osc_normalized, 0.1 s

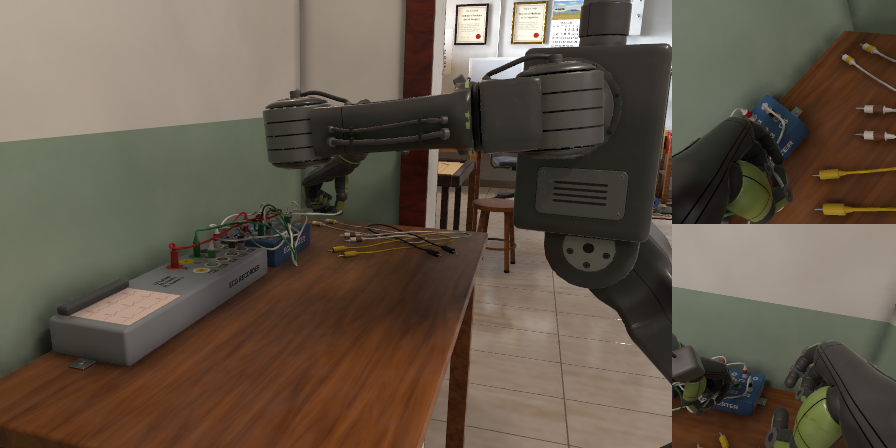R 459 -201 211, 28 58 -77, 92 6 38, 13, tips 17 27 106, 18 67 108, 6 44 74, -10 40 66, -22 39 60. L 505 -51 81, -2 -5 -100, -99 12 1, 0, tips 16 -47 102, 18 -66 108, 6 -44 74, -10 -40 67, -22 -39 59. Base. Camera -58 911 333, 48 -84 -23, -87 -50 1

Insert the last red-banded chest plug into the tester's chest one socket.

[0.000, 0.000, 0.000, 0.000, 0.000, 0.000, 0.73, 0.000, 0.000, 0.000, 0.000, 0.000, 0.000, 0.000, 0.000, 0.000, 0.000, 0.000, 0.000, 0.000, 0.000, 0.000, 0.000, 0.000, 0.000, 0.000, 0.000, 0.000, 0.48, 0.007, 0.032, -0.005, 0.000, 0.000, 0.000, 0.000, 0.000, 0.000, 0.000, 0.000, 0.000, 0.000, 0.000, 0.000, -0.002, 0.000, 0.000]
